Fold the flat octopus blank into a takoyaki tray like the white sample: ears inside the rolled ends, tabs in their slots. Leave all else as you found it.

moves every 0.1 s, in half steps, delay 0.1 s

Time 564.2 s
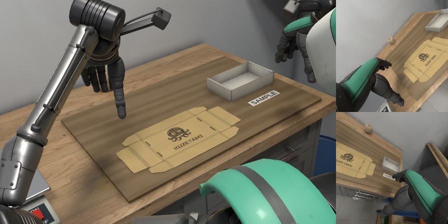C532 R564596440499600500468500595096t515488623i521606624m504606625r487607622l472604602e651581410 L466589408500600500533500405096t515512623i521394624m504394625r487393622l472396602e442588321

hold
B499498506
B496491520
B492482538
B490475553
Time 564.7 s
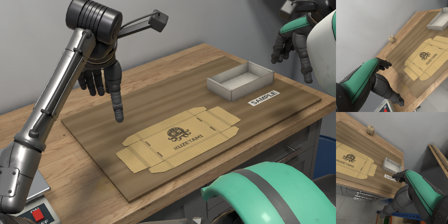C532 R560596439500600500463500593096t515488623i521606624m504606625r487607622l472604602e650581414 L464590402500600500538500407096t515512623i521394624m504394625r487393622l472396602e446588314

B488472560
B488472561
B490475554
B493482541
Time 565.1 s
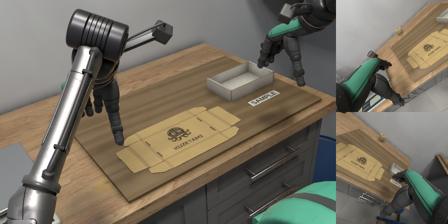C532 R553595434499600500448499585096t515488623i521606624m504606625r487607622l472604602e644581426 L465589381499600501553501415096t515512623i521394624m504394625r487393622l472396602e460588292

B496490523
L496502502
hold
hold
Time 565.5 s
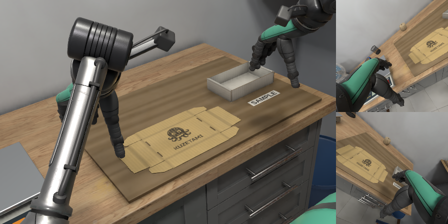C532 R550596434499600500444499583096t515488623i521606624m504606625r487607622l472604602e642581429 L465589377500600500556501417096t515512623i521394624m504394625r487393622l472396602e464588287

hold
hold
hold
hold
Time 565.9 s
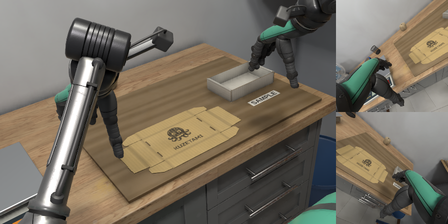C532 R550596434499600500444499583096t515488623i521606624m504606625r487607622l472604602e642581429 L465589377500600500556501417096t515512623i521394624m504394625r487393622l472396602e464588287

hold
Lt501500500i500499500
Lt520488503i501493497m500496500r500499500
Lt550458495i502483492m500486497r499491497l499498499
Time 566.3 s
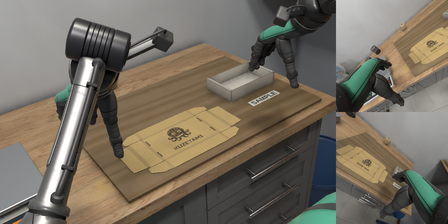C532 R550596434499600500444500583096t515488623i521606624m504606625r487607622l472604602e642581429 L465589377500600500556500417096t521509624i521393624m504393625r487393622l472396602e464588287

Lt557429477i504469479m500466488r498484494l495492495
Lt531414458i504471478m500467485r496471483l491486489
Lt492425457m500474483l491486487
Lt478455473i502491491m500486488r498486489l494491491
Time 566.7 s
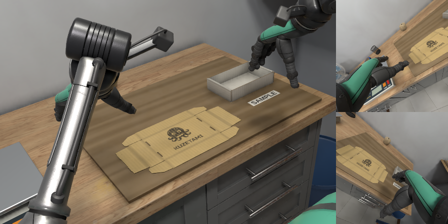C532 R550596434499600500444499583096t515488623i521606624m504606625r487607622l472604602e642581429 L465589377500600500556500417042t575416585i525363605m504355610r484364607l464383592e464588287

Lt483482490m501492492r499495495l497496495
Lt492498502i502500500m501508507r499500500l499500499
Lt495508510i502511509m500554524r501527516l500510508
Lt489515515i502522516m500599501r505580511l506548515
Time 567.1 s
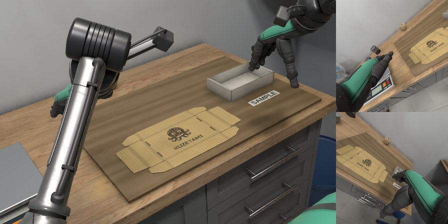C532 R550596434499600500444499583096t515488623i521606624m504606625r487607622l472604602e642581429 L465589377500600500556500417019t556401580i527365607m504367618r483368609l462385594e464588287

Lt481519514i502520512m501594451r507597469l514576488
Lt480515508i501515507m502551442r505564441l515564457
Lt488508504r502520450l513527454
Lt495503501
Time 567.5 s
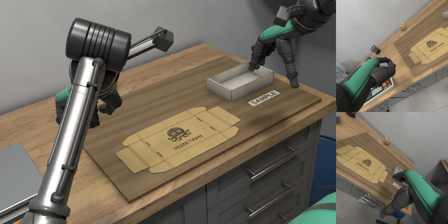C532 R550596434499600500444499583096t515488623i521606624m504606625r487607622l472604602e642581429 L465589377500600500556500417000t534420594i529389621m505461570r490463565l478463564e464588287

Lt499502500m500499494r500499494
Lr500500498
Ri499500500m500491500r500498500 Lr500500498l500500498
Ri497500500m500470494r500475500l501490505 Lr500500499
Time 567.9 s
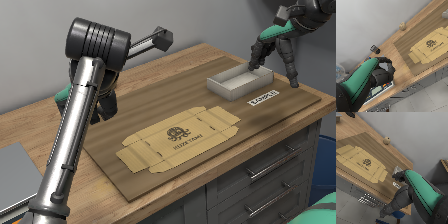C532 R550596434499600500444499583096t515488623i521606624m504604625r487606622l472604602e642581429 L465589377500600500556500417000t533421594i529390621m505460564r490463559l478463558e464588287

Ri495500500m501448474r501445484l504460505 Ll500500498
Ri495500500m502451454r502442458l507438483 Ll500500498
Rm502472459r502465448l506450456
Rm501492477r501489468l503479457 Ll500499499
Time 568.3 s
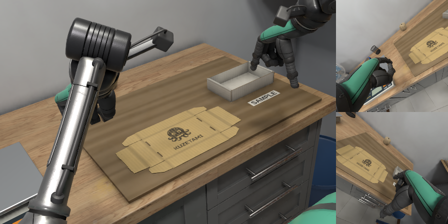C532 R550596434499600500444499583072t515488623i515605624m506545582r489541581l478540585e642581429 L465589377500600500556500417000t533422594i529390621m505460564r490463559l478463555e464588287

Rl500499478
Rm500500498r501500498l500501494
Rr501500498
Rr500500498l501500498
Rr500500497l500501497
Rl500500498
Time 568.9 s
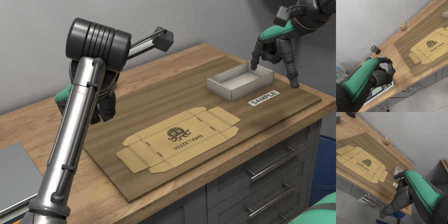C532 R550596434499600500444499583072t515488623i515605624m506544575r490540567l479539560e642581429 L465589377500600500556500417000t533422594i529390621m505460564r490463559l478462555e464588287

Rl500500499
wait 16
R500500498
R494502495496500504500
R489508489491498507500
R482512482485498510500
R477514473476498514500e502510500
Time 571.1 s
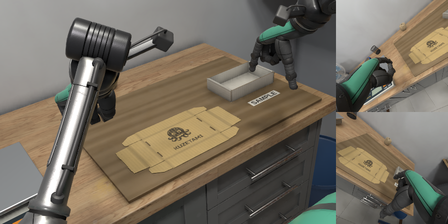C532 R549597432496600496444501583072t515488623i515605624m506544575r490540567l479539560e642582429 L465589377500600500556500417000t533422594i529390621m505460564r490463559l478462555e464588287

R470516465470498519500e508506499
R464516458463498524500e506514499
R459514449455500527500e508518499
R456508445447502531500e506522499
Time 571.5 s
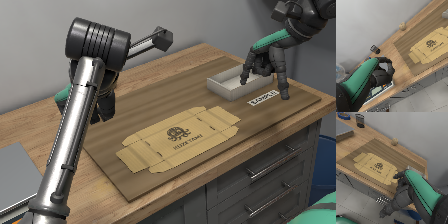C532 R541600423482595473442512580072t515488623i515605624m506544575r490540567l479539560e643585429 L465589377500600500556500417000t533422594i529390621m505460564r490463559l478462555e464588287

R454498441438506532500e512518497
R454488441430510533500e510524497
R456472443422514536500e513528495
R457460453414520535500e515532495
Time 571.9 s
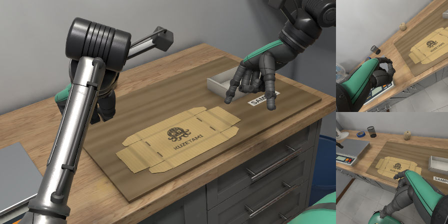C532 R530598410461566436440534572072t515488623i515605624m506544575r490540567l479539560e645590428 L465589377500600500556501417000t533422594i529390621m505460564r490463559l478462555e464588287

R459446470406524534500e515530494
R461436490398528534500e515530494
R468430517390532533500e517530492
R475432550384536530500e519532490
